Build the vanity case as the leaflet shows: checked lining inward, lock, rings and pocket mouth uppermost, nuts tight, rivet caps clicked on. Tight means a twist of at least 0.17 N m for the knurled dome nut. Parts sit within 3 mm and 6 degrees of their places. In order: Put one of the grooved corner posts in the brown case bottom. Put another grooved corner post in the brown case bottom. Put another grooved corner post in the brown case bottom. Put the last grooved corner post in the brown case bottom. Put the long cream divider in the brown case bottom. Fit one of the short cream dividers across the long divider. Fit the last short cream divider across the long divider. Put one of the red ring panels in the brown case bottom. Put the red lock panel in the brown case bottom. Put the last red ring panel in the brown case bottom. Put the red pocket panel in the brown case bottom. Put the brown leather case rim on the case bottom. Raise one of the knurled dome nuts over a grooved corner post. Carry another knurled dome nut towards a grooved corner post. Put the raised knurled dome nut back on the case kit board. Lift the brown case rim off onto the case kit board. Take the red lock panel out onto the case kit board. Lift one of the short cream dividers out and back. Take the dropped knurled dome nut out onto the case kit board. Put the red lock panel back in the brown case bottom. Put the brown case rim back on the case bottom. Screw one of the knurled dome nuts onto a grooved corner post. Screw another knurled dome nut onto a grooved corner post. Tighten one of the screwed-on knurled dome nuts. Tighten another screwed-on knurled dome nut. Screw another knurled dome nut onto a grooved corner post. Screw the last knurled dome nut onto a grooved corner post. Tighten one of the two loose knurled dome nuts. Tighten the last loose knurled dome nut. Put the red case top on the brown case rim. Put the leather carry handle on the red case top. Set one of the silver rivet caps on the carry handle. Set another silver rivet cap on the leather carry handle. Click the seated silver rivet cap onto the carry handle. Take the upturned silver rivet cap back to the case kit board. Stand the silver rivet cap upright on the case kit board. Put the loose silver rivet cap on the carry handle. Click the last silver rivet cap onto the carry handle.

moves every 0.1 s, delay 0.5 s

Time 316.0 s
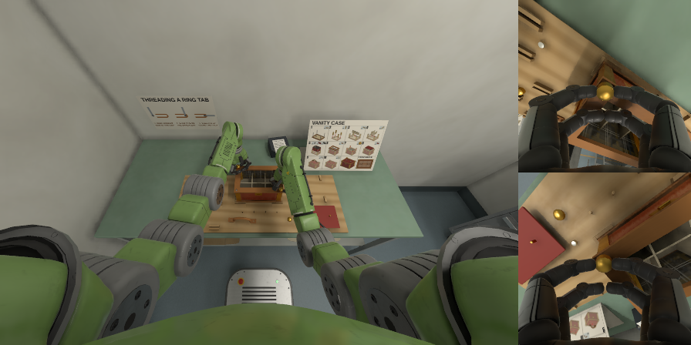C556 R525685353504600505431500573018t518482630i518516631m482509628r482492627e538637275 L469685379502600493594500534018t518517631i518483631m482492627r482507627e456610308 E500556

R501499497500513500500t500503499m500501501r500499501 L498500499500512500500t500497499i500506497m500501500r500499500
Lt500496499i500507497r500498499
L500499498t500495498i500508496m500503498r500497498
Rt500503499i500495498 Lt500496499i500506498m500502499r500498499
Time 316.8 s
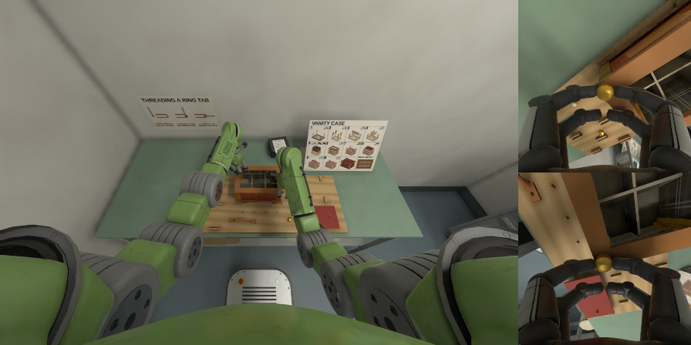C556 R526685348506600499526500597018t518482630i518517631m482510628r482490628e538638275 L465686380496600495578500438018t518518631i518483630m482490629r482510629e456607308 E500556

R499498507500447500500t500497500i500502500m500503500r500496500 L508498497500446500500t500503500i500497500m500496501r500504501
R497498507500445500500t500494500i500506499m500508500r500492500 L508498497499444500500t500505500i500494500m500492501r500508501
R496498506500444500500t500497500i500505500m500509502r500491502 L508497499500444500500t500503500m500492501r500508501
R494498505500444500500t500499500i500503500m500508502r500492502 L508498501500444500500t500501500i500498500m500493501r500507501
R493499504500444500500m500505502 L507499503500443500500
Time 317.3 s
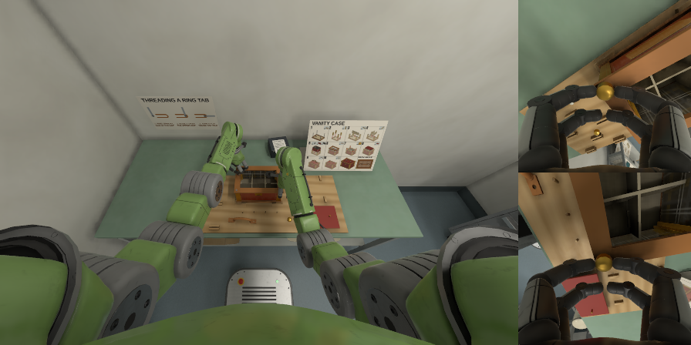C556 R526685349507600500502500600021t518481631i518518631m482511629r482490628e538638275 L466686380497600494591500458021t518519631i518482631m482489629r482511629e456608308 E500556

R492499502500444500500t500501500i500499500m500503501r500497501 L506499505500443500500
R492499500500444501500t500501500 L504498506500444500500r500501500
R492499499500444501500 L503499506500444500500
R492499498500444500500 L502499506500443500500
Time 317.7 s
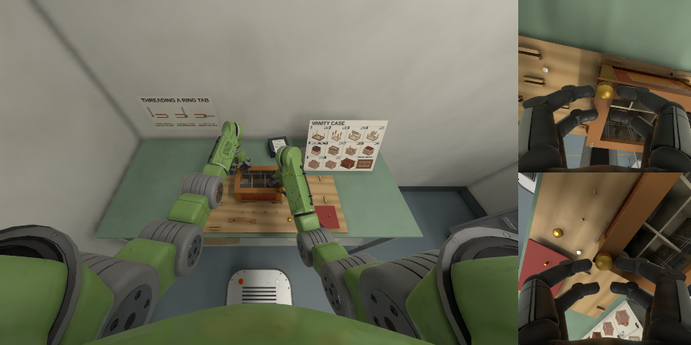C556 R525685353505600505429500570031t518476631i518523631m482518629r482482629e538637275 L469685379503600493593500537030t518523631i518477631m482481630r482519630e456610308 E500556

R492499496501445500500 L500499507500444500500
R493500494500444500500 L498499507500444500500m500499500
R494500493500444500500 L497499506500443500500
R496499492500445500500 L495499505500443500500
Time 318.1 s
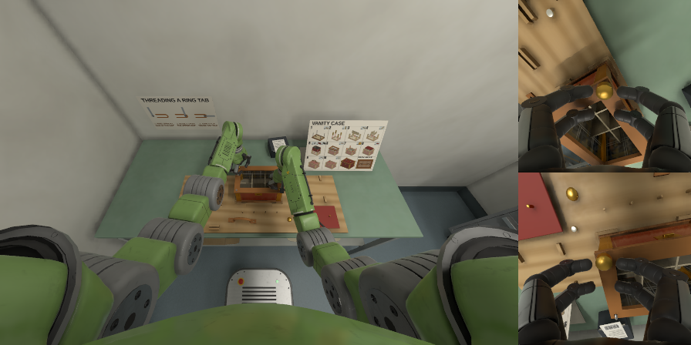C556 R522685354499600506400499495029t518477631i518522631m482522630r482478630e538636276 L472685382507600497535500594029t518523631i518477631m482478630r482521630e456612308 E500556

R497499490500445500500 L494499504500444500500
R499499490500444500500 L492499503500444501500
R500499491500444500500 L492499501500444501500
R503500491500444500500 L492499500501444500500
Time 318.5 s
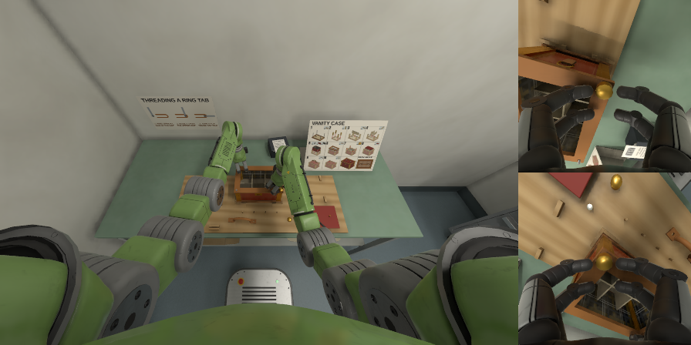C556 R519685353495600504428500431029t518478631i518522631m482522630r482478631e537635275 L472685385507600502464500593029t518523631i518477631m482478630r482522630e456613308 E500556

R504500491500444500500e500498501 L492499498500443500500
R505500492500444500500 L492500495500443500500
R506500494500444500500 L492499495500444500500
R507499495499445500500 L493500493500444500500
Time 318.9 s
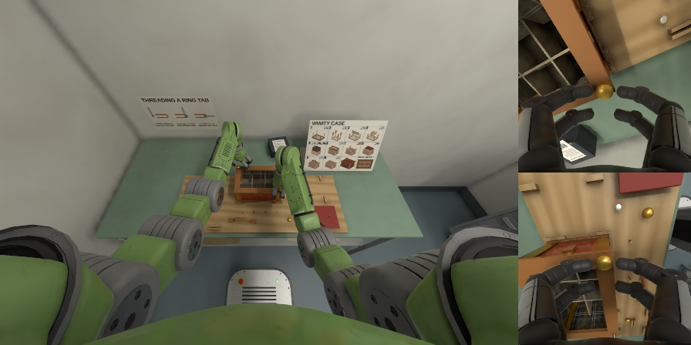C556 R517685349494600499512500401029t518478631i518522631m482522630r482478631e537634275 L469685388502600506403500526029t518523631i518477631m482478630r482522630e456615308 E500556

R509500497500444500500t500503500i500497500m500497500r500503500 L495500492500444500500t500497500i500503500m500503500r500498500
R509501499500444500500t500505500i500495500m500495500r500505500 L497500491500444500500t500495500i500505500m500505500r500495500
R508500499500448500500t500505500i500495500 L498499491500447500500t500495500i500505500
R505500499500468500500t500504500i500495500m500495500r500505500 L499500493500467500500t500496500i500505500m500505500r500495500
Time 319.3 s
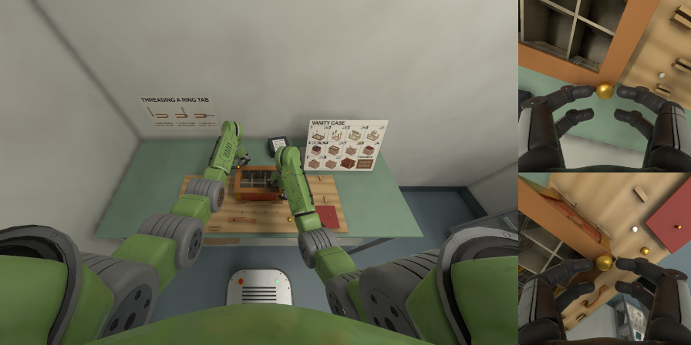C556 R519684346497600495581500441029t518478631i518522631m482522630r482478631e538632274 L465685387496600506416500446029t518523631i518477631m482478630r482522630e455615307 E500556

R501500499500493500500t500499499i500499499m500499499r500501499 L499500497500493500500t500502500i500505500m500505500r500496500
R497500499500521500500t500501498i500495497m500496498r500504498 L501500502500521500500t500500499i500504498m500503499r500497499
R493500498500543500500t500504497i500491495m500493496r500507496 L502500505500543500500t500498498i500507496m500505497r500495497
R491500499500553500500t500506497i500490495m500492496r500508496 L503500506500554500500t500494497i500510494m500507495r500493495
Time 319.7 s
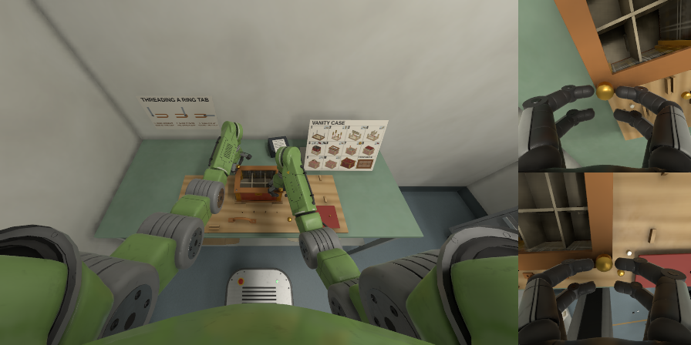C556 R523685345502600493598500519022t518481631i518519631m482519631r482481631e538629274 L463685385493600502482500402023t518519631i518480631m482480630r482519630e455616307 E500556

R491499500500555500500t500507498i500490496m500492497r500508497 L504499505500557500500
R492499502500555500500i500489496 L506499503500557500500t500493497i500513494m500506498r500494498
R492499503501556500500 L509500501500558500500t500493497
R493499504501554500500m500499500r500501500 L511501497500556500500
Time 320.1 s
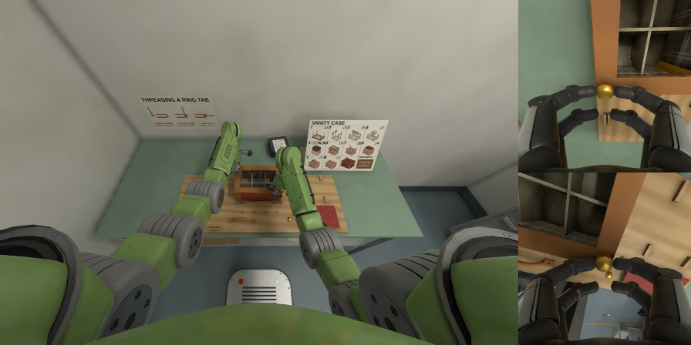C556 R523685345501600493599500516020t518481630i518517630m482515629r482485629e538630274 L463685385493600502480500402020t518519630i518483631m482485630r482515630e456616307 E500556

R495499502500534500500t500503499i500489496m500500501r500500501 L508502493499536500500t500493497i500513494m500503500r500497500
R497499501500512500500t500501499i500490496m500502501r500498501 L503503490499514500500t500499502i500501501m500493505r500507505
R500499498501496500500 L498498498501496500500m500493504
Li500498501
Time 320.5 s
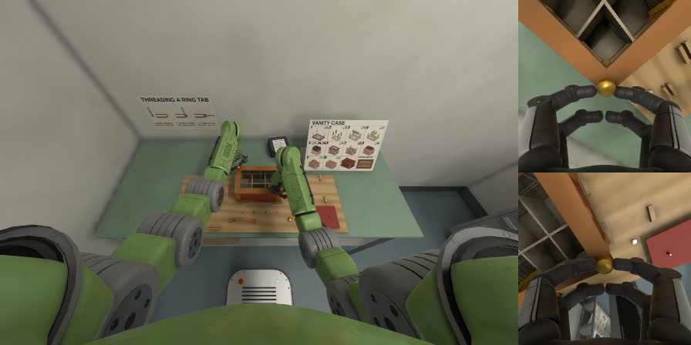C556 R519685346496600494579499439017t518485630i518518630m482507626r482493626e538632273 L465685388496600507415500448018t519517630i518483631m482492626r482508626e456614307 E500556

Lt500500501i500499500r500503501
hold
Ri500493497 Lt500499500
R500499499500500500500
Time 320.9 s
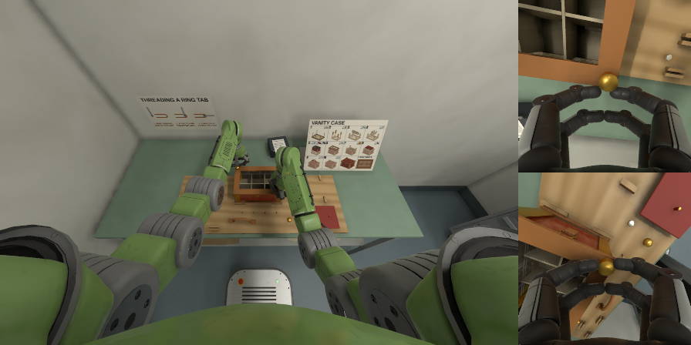C556 R518685346495600496548499412017t518486629i518518630m482508627r482492627e537633273 L466684389499600508401500486010t518514630i518487630m482491629r482509628e455614307 E500556

Lt500498499
hold
Lt500498499
R500499499500500500500 Lt500497498
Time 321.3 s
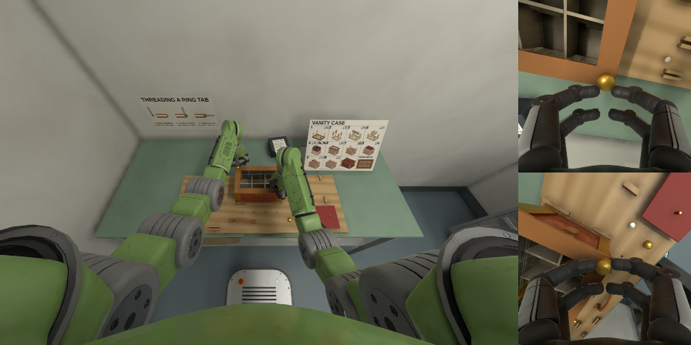C556 R519685347495600497551500414017t518483630i518516630m482509627r482491627e538633274 L466684390498600509402500482013t518515632i518486631m482486630r482514631e455614308 E500556

hold
hold
hold
Rt500503499i500494498 Lt500499498i500499500m500498500r500502500
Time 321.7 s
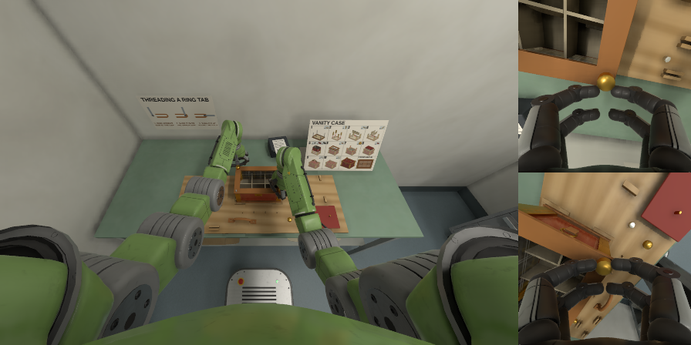C556 R519685347494600496551500414017t518483630i518516630m482509627r482491627e538633274 L466684390498600509402500482013t518515631i518486631m482486630r482514631e456614308 E500556

Rt500501499i500498499 L501498498t500506499i500492500m500493500r500508500
R499498498500499500500t500499500i500501500 L502498498t500508500i500491500m500492500r500508500
Rm500501500r500499500 Lt500509500i500493500
R499499499t500498500i500502500m500503500r500497500 Lt500504500i500497500
Rt500498500i500502500 Lt500501500
Rt500495500i500505500m500506501r500494501 Lt500499500r500501500
Rt500496500i500506500m500509502r500491502 L499499499
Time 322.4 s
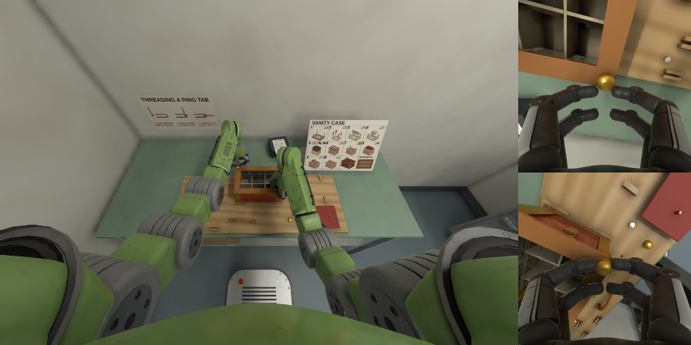C556 R519685347495600496551500414018t518482630i518517630m482509627r482491627e538633274 L467684390498600509402500482023t518519630i518480631m482481630r482519631e456614308 E500556

Rt500498500i500504500m500509502r500491502
Ri500501500m500507502r500493502
Rm500504502
Rr500498501
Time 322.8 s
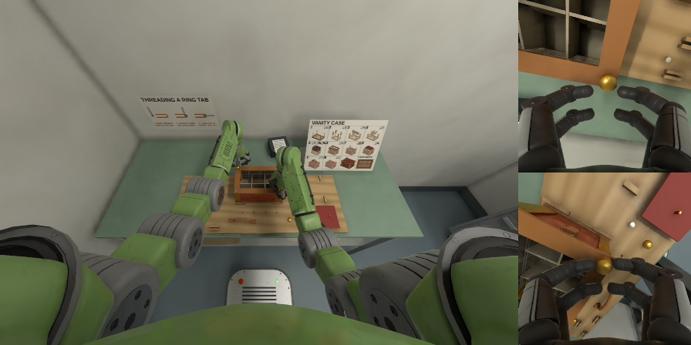C556 R518685347494600496552499414022t518480630i518519630m482511627r482489627e538633274 L467684390498600509402500482030t518523631i518478631m482478630r482522631e456614308 E500556

hold
hold
hold
L500498498
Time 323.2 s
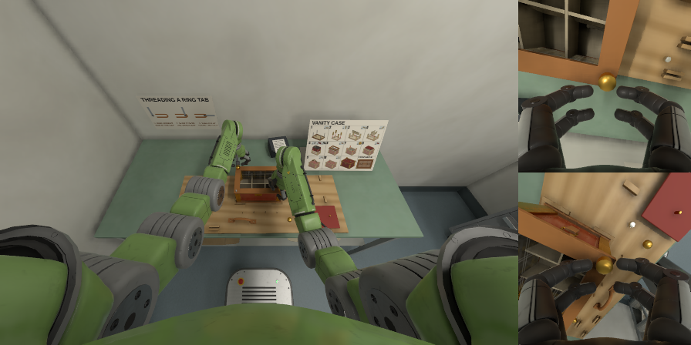C556 R519685347495600496552499414029t518478630i518523630m482521630r482479630e538633274 L467684390498600509402500482029t518522631i518478631m482478630r482522631e456614308 E500556

R500498499
Rm500501500 L500497499
R500497498 L500497499
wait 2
R500499499
hold
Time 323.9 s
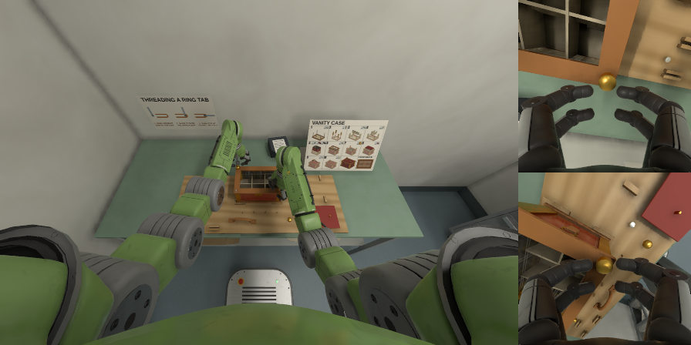C556 R519684347495600496552499414029t518478630i518522630m482522631r482478630e538633274 L467684390498600509402500482029t518522631i518478631m482478630r482522631e456614308 E500556

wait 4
R499500499 L499498498
hold
hold
R500499498
hold
hold
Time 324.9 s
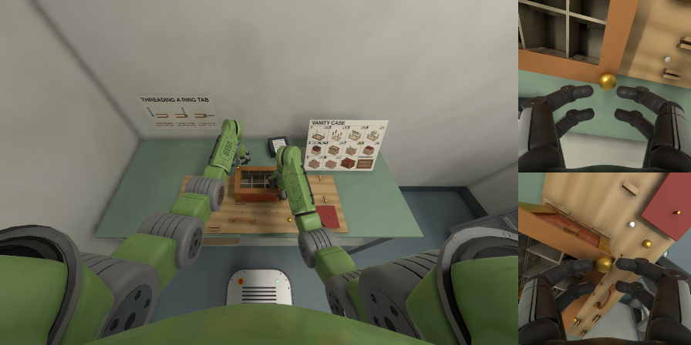C556 R519684347495600496552499414029t518478630i518522630m482522631r482478630e538633274 L467683390498600509402500482029t518522631i518478631m482478630r482522631e456614308 E500556

R500499499500499500500
R500499499500497500500 L499499498500498500500
R501499497500484500500 L497499495499484500500
R502499495500467500500 L494500492499467499500
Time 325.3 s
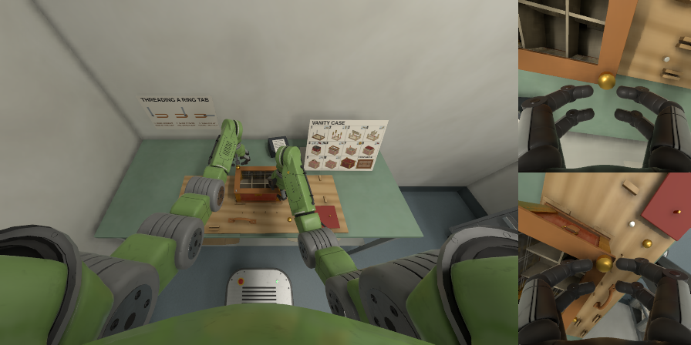C556 R518684347495600496552499414029t518478630i518522630m482522631r482478630e538633274 L467683390498600509402500482029t518522631i518478631m482478630r482522631e456614308 E500556

R503499493501457500500 L494503490499457499500
R504500493501454501500t500502500i500499500m500498500r500501500 L494504489499455499500t500498500i500502500m500501500r500498500
R506502495500454501500t500505500i500495500m500495500r500504500 L496503490499454500500t500495500i500505500m500505500r500495500
R507502497500455500500 L497502492499455500500i500505500r500495500
R505502498500470500500m500495500r500504500 L498502495500470500500t500496500i500505500m500505500r500495500
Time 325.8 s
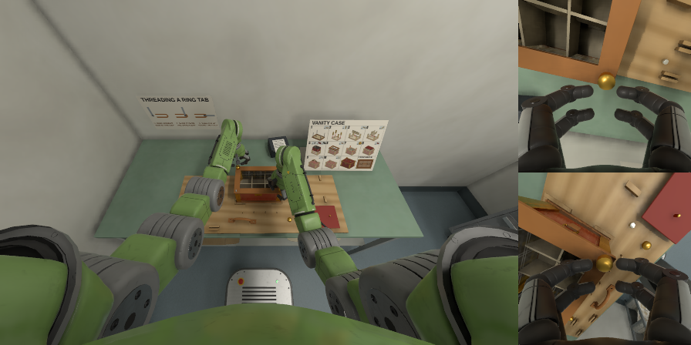C556 R519684346495600495565499424029t518478630i518522630m482522631r482478630e538632274 L466683389497600508406500466029t518522631i518478631m482478630r482522631e455615307 E500556

R501501499500490500500t500498500i500495500m500495500r500504500 L499501498500490500500t500502500i500505500m500505500r500495500
R497500500500516500500t500499500i500499500m500499500r500501500 L501500501500517500500t500500499i500503498m500502499r500497498
R494500501500539500500t500502498i500495497m500496497r500504498 L503500504500540500500t500497498i500506497m500505497r500495497
R492500502500552500500t500505497i500492495m500493495r500507496 L505500504500553500500t500493496i500509495m500507495r500492495
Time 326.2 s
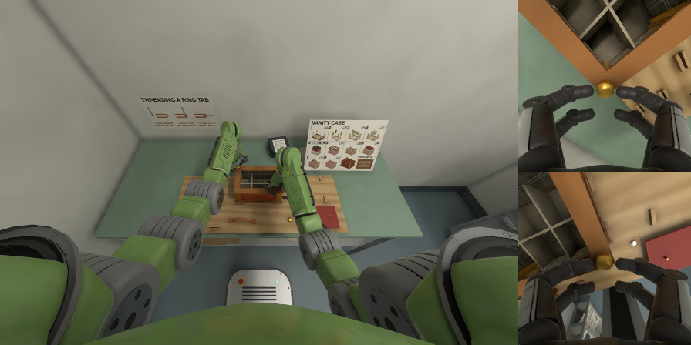C556 R521684344498600494598501481024t518481630i518520630m482520631r482480630e538630273 L463685386494600504447500415023t518519631i518480631m482480630r482520631e455616307 E500556

R492499503500556500500t500506497i500490495m500492495r500508496 L507499503500556500500t500494497
R493499504500556500500t500506498i500489496m500492497r500508497 L508499501500557500500t500492497i500511495m500507497r500493497
R495499505500556500500t500506498m500495499 L508499500501557500500m500504499r500496499
R496498507500556500500t500507498i500489496 L508499499501556499500m500503500
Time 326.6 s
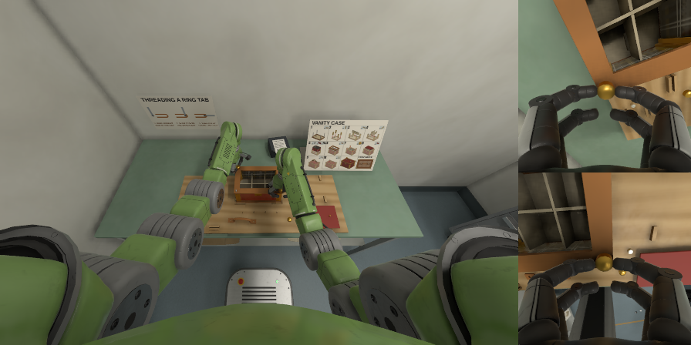C556 R521685344498600494598500482021t518481630i518518631m482516631r482484630e538631273 L463685386494600503447500415020t518520630i518484630m482485630r482515630e455616307 E500556

R498498507500556500500 L508499497500556500500
R499499508500556499500i500490496r500500501 L507499496500556500500t500494498i500510496m500500501r500500501
R501499508500556499500t501505497i500491496m500501501r500499501 L506499494500557500500t500495498i500509497m500499501r500501501
R503499507501556500500t501504498i500493497m500502502r500498502 L505499492500557500500t500496499i500507498m500498502r500502502
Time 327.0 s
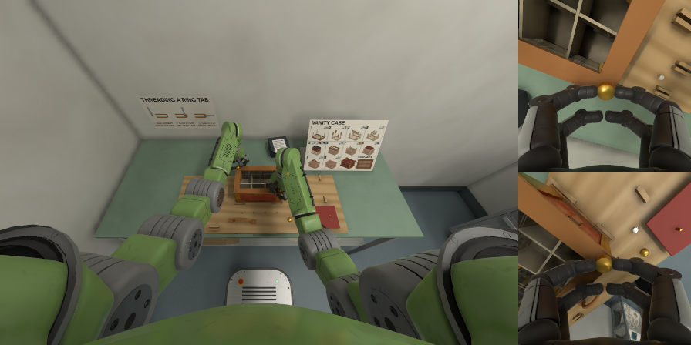C556 R518685346494600496554500416018t518483629i518516629m482507626r482492626e538634273 L467686387499600506402500482017t518518630i518484630m482492625r482507626e455615307 E500556

R505499506501556500500t500503498i500494497m500503502r500497501 L504500491500557500500t500497499i500506498m500497502r500503502
R506499505500556500500t500502499i500495498m500504502r500497502 L502500491500557499500t500498499i500505498m500496502r500504502
R507500504500556500500r500497501 L500500491500557499500m500496501r500504501
R508500502500556500500i500496498 L498500491500557500500t500499499i500504498m500497501r500503501
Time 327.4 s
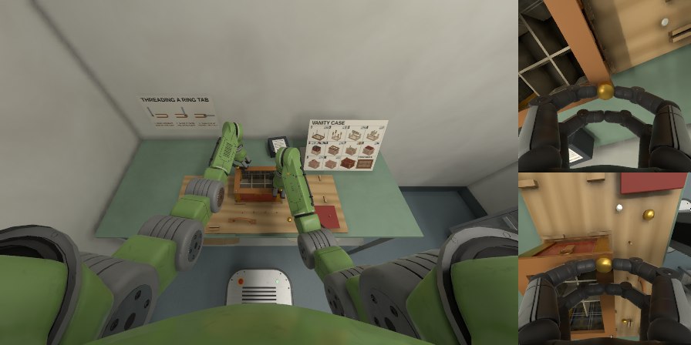C556 R517685350494600501475500403017t518483630i518516630m482507626r482492627e537635275 L470685387504600505420500560017t518517630i518484630m482493627r482507627e456614307 E500556

R508499500500556500500i500495498 L496500491500556500500t500498499i500505498
R509499499500556500500t500503498i500493497m500499499r500501499 L495500492500557500500t500497499i500507498m500501500r500499500
R508500497500556500500t500504498i500492497m500498499r500502499 L493500493500557500500t500495498i500509497m500504498r500496498
R508500495500556500500i500491496m500497499r500503499 L492500494500557500500t500494498i500511496m500506497r500495497
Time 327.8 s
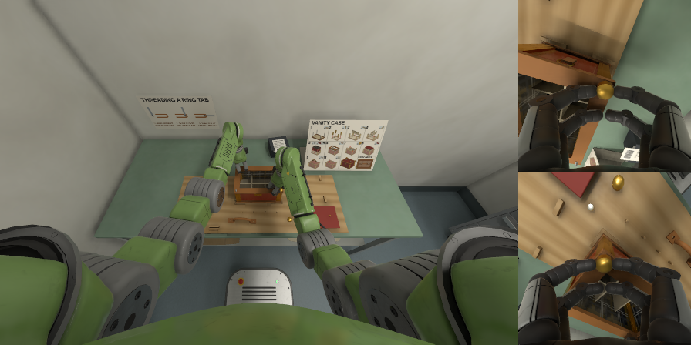C556 R519685353497600506412500453018t518482630i518517631m482510628r482490628e537636275 L472685383507600500491500600018t518518631i518483631m482490629r482510629e456613307 E500556

R507499494500556500500t500505498m500497499r500503499 L492500496500557499500m500504498
R505499493500556500500t500504498r500502499 L491500498500557499500t500495498i500510496r500498499
R504499492500556500500i500492496m500500499r500500499 L491500499500557500500i500509496m500499500r500500501
R503499491500556500500t500503499i500493497m500501501r500499501 L491500501500557501500t500496498i500508497m500498501r500501501
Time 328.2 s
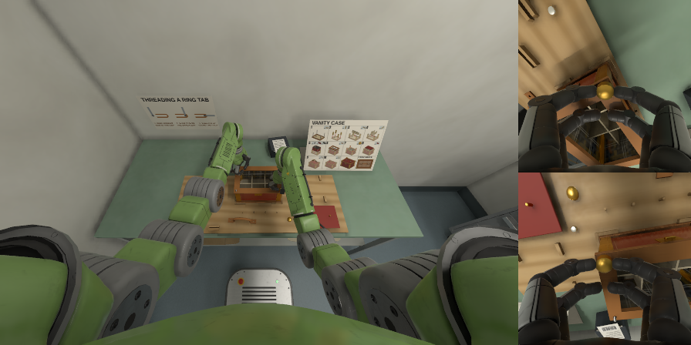C556 R523685353502600506406500533018t519483630i518517631m482511628r482489628e538637275 L471685380504600495568500574018t518517630i518483630m482488629r482512629e456612307 E500556

R501500490500555500500m500502501r500498501 L492500502500555500500i500507497r500502501
R500500493500538500500t500502499i500494497m500502501r500498501 L495500501500538500500t500497499i500506498m500498501
Rm500502501r500498501 L498500500500516500500r500502501
R501499498i501495498m500502501r500498501
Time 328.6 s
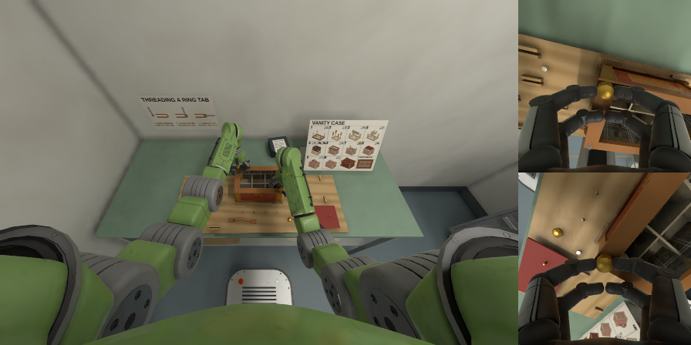C556 R526685351506600503461500592018t519483630i518517631m482508627r482492627e538638275 L467685379500600494600500499017t518517630i518484630m482492627r482508627e456610307 E500556

R501499498500500500500i501494498
Ri501494497m500500499r500500499 Lt500496499
Rt500503498i501493496m500499499r500501499 L500499499500500500500i500507497r500499499
Ri501493497
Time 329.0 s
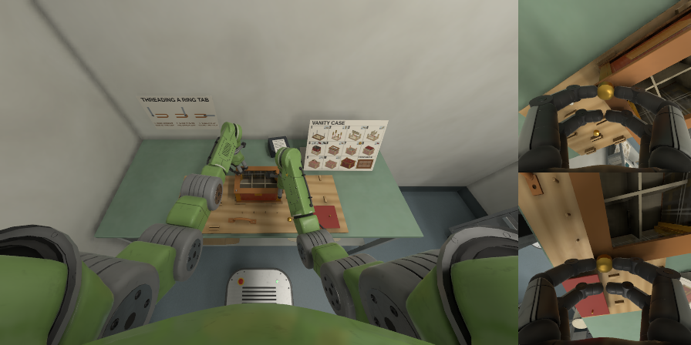C556 R526685348507600499524500597018t519483630i518517631m482509628r482490628e538638275 L465685379496600495579500439018t518518630i518484630m482490628r482509628e455609307 E500556

Ri501493497
hold
hold
hold
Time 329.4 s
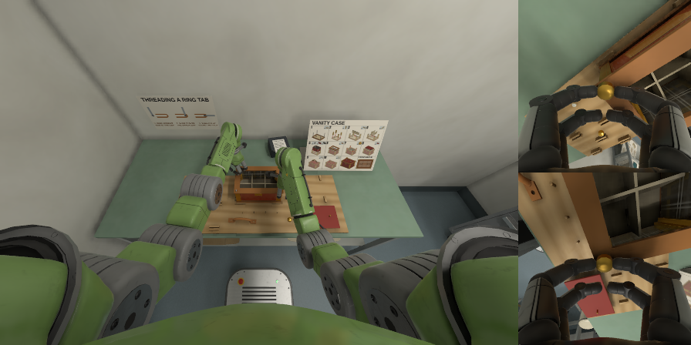C556 R526685348507600498525500597018t519483630i518517631m482510628r482489628e538638274 L465685379497600495579500438018t519518630i518484630m482490628r482510628e455609307 E500556

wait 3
R501499499500499501500t500502499i501496498 L500499498t500498499i500504499
R501499499500495501500t500501500i500499500 L501499498500495501500t500499500i500501500
R501498502500476500500t500499500i500501500m500501500r500499500 L503499497500476501500t500501500i500499500m500499500r500501500
R500498505500456500500t500498500i500502500m500502500r500498500 L506498495499456500500t500502500i500498500m500498500r500502500
R498498507500446500500t500497499m500503500r500497500 L508498496499446500500t500502500i500498500m500497500r500503500
R497498507500444500500t500497499i500502499m500504500r500496500 L508498498500444500500t500503499i500497499m500496500r500504500
R495498506500443500500t500496500i500505499m500509501r500492501 L508498499500443500500t500504499i500495499m500492501r500509501
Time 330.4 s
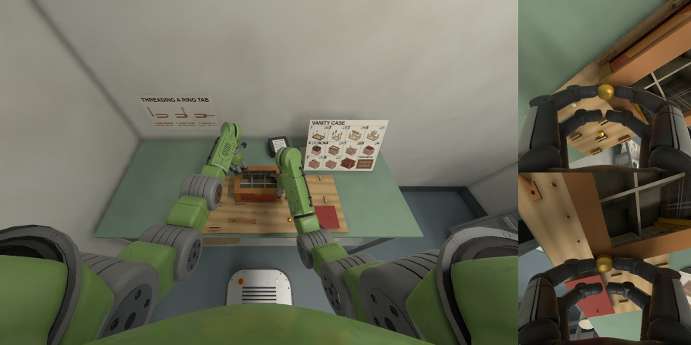C556 R526685348506600498524500597018t519483630i518517631m482510628r482489628e538638274 L465685379497600495579500439018t519518631i518484631m482490628r482509628e455609307 E500556

R494498505500443500500t500498501i500503500m500509502r500492502 L507498500500443500500t500502500i500496500m500492502r500509502
R493499503500444500500 L507498502500443500500m500493502r500508502
R492499503500444500500m500504502r500496502 L506499504500443500500r500505502
R492499501500444500500 L505499505500444500500t500499500
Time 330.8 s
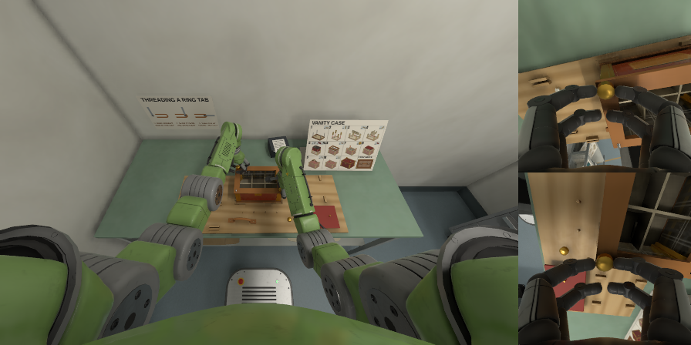C556 R526685350507600502472500596023t519481630i518519631m482511628r482488628e538637275 L467685378499600493599500487022t519520631i518482631m482488628r482511628e455610307 E500556

R492499499500444501500 L504499507500444500500
R492499497500445501500 L502499507500444500500
R493499495500445500500 L500499507500444500500
R493499493500444500500 L498499507500443500500
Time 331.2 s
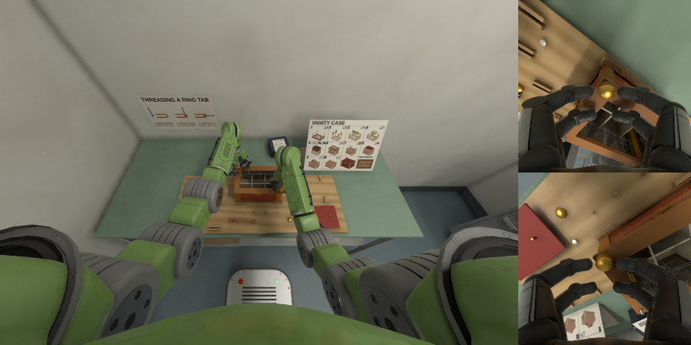C556 R523684353503600506406501534029t519478631i518523631m482521630r482480630e537636275 L470685379505600495569500573029t519523631i518478631m482480630r482520629e455613306 E500556

R494499492500444500500 L496499506500443500500
R496499492500444500500 L495499505500444500500m500499500
R498500491500444500500 L494499504500444500500
R499500491500445500500 L493499503500444501500
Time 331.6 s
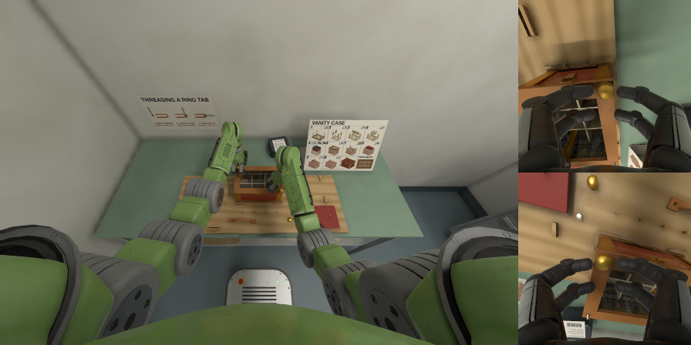C556 R519684353497600506411500454029t519478631i518523631m482522631r482478631e537636275 L472685383507600500493500600028t519522630i518478631m482479630r482522630e455614306 E500556

R501499491500445501500 L492499501500443501500
R503499491500444501500 L491499499500443500500
R504500492500443500500 L491499498501443500500
R505501493500443500500 L492500496500443500500
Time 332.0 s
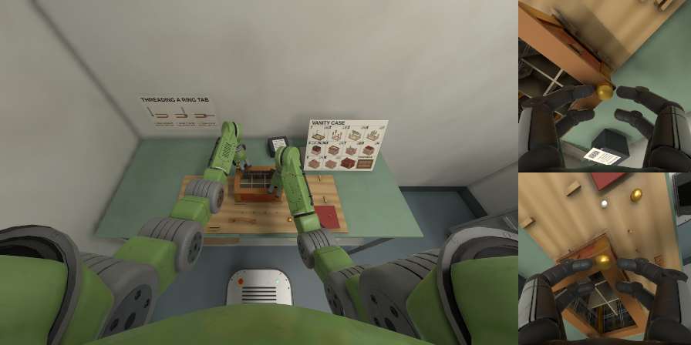C556 R517684350494600502464500407029t519478631i518523631m482522631r482478631e537635274 L470685386505600504428501569028t519522630i518478631m482479630r482522630e455615307 E500556

R506500494500444500500t500504500i500497500m500497500r500503500 L493501494500444500500t500497500i500503500m500502500r500497500
R508500495500444500500t500506500i500495500m500495500r500505500 L493500493500444500500t500495500i500505500m500504500r500495500
R508500496500448500500t500506500i500495500 L495500492500447500500i500505500m500504500
R505501498500468500500i500495500m500495500r500505500 L497500494500467500500t500497500i500501500m500504500r500495500
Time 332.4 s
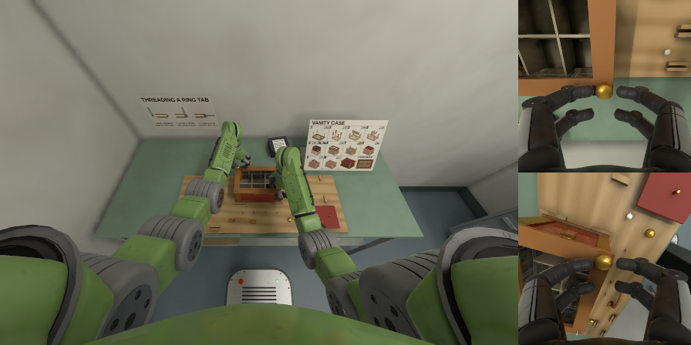C556 R518684346494600496553500415029t519478631i518523631m482522631r482478631e538632273 L466685387499600506402500482028t519522630i518478631m482478630r482522630e455616306 E500556

R501501499500492500500t500498500i500499500m500499500r500501500 L500500497500492500500t500498500m500504500r500496500
R496500499500521500500t500500498i500496497m500497498r500503498 L501500501500522500500t500498500m500504500
R493500500500543500500t500503497i500492495m500494496r500506496 L504500504500544500500t500497500i500499500
R492499502500553500500t500506496i500489494m500491495r500509495 L506500505500554500500t500500499i500504498m500502499r500497499
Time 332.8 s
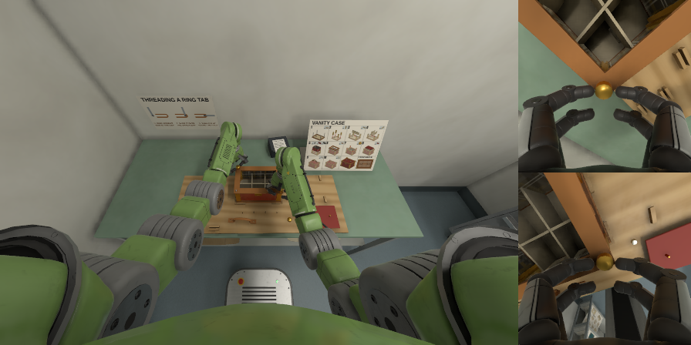C556 R521685344499600493598500481022t519482631i518520631m482519631r482481631e538629273 L463685385495600504446500416023t519519630i518480631m482480630r482519630e455617306 E500556

R493499504501556500500t500505498i500490496 L507499504500556500500t500498498i500509497m500505497r500494497
R494499505501556500500t500507498i500489496m500494498r500506498 L507499503501556500500t500496497i500512495m500508496r500491495
R495498506500556500500 L508499501501556500500t500495497i500510496m500507496
R497498507500556500500m500498500r500502500 L508499498500557500500t500493497i500511496m500506498r500494498
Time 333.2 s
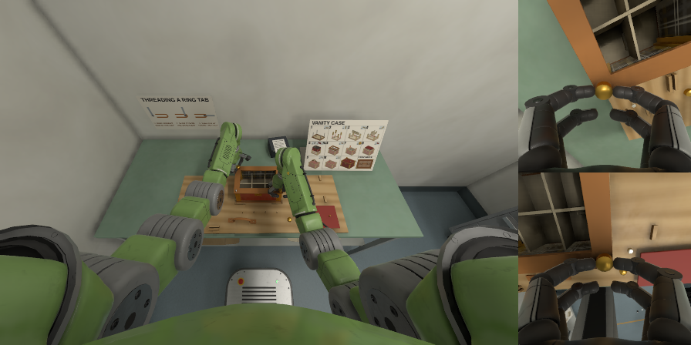C556 R520685344498600493598500478020t519482630i518518630m482515630r482485630e538630273 L463685385495600504444500417020t519516631i518480631m482484630r482515630e455617307 E500556

R498499508500556500500 L508499496500557500500m500504499r500496499
R500499507500556500500t500506497i500491496m500500501r500500501 L507499495500557500500
R502499507500556500500t500505498i500493497m500502502r500498502 L506499493500556500500t500494497i500509496m500501500r500499500
R504499506500556500500t500504498i500494498m500503502r500497502 L505499492500556500500t500496498i500507497m500499501r500501501
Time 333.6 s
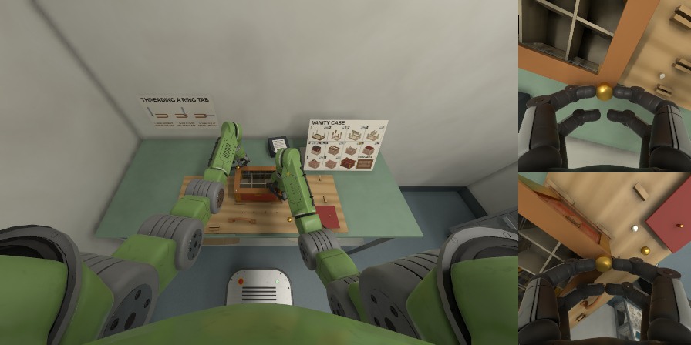C556 R517685346494600497551500414018t519483630i518516630m482507626r482493626e538633273 L467686387499600506401500485017t519516630i518483630m482490627r482508627e455616307 E500556

R505499505500556499500t499503498i500495498m500504502r500496502 L504499491500557499500t500497499i500505499m500497502r500503502
R507499504500556499500t499502499i500496499m500504502r500496502 L503499490500557499500i500504499m500496502r500504502
R507499503500556500500i500497499 L501499489500557500500t500498499i500503499
R508499501501557500500 L499500489501557500500t500498499i500503499m500497501r500503501
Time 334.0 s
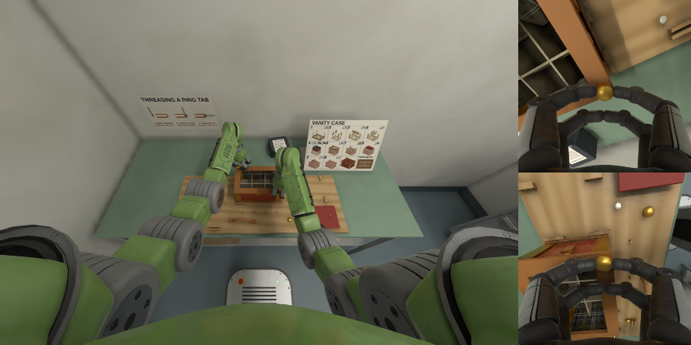C556 R517685350493600501481500402017t519483631i518516630m482507626r482493626e538634274 L470685387503600505417500555017t519516630i518483630m482493627r482506626e456615307 E500556

R509499499501556500500i500495498 L497500490500557500500i500502499r500502501
R508500497500556500500t501504498i500495497m500499499r500501499 L496499490500556500500
R508499496500556500500i500494497m500498499r500502499 L495499491500556500500t500495498i500503499m500501500r500499500
R507499494500556500500t500505498i500493497 L494500491499557500500t500494497i500505498m500502499r500498499
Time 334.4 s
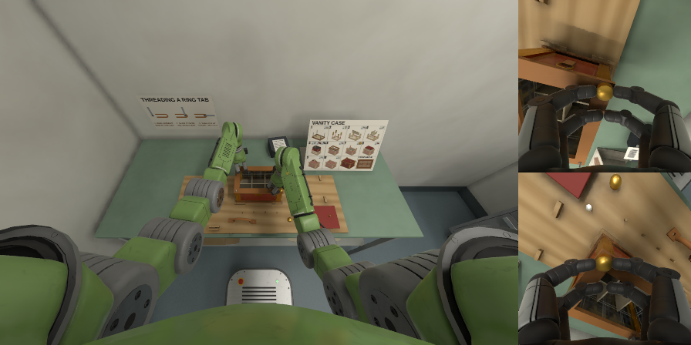C556 R520685353497600506410500456019t518482631i518517631m482511629r482489629e538636275 L472685383507600500495500600018t519517631i518483631m482490629r482508628e456614306 E500556

R506499492500556500500t500506497i500493497m500497498r500503498 L495500490499557500500t499494499i500504500m500498502r500503502
R505498492500554500500 L495501490499555500500t499494499r500504502
R503498494500535500500i500495498r500502499 L496503490499535500500m500497502
Rm500499500 L498504490498513500500t499497499m500499500r500502500
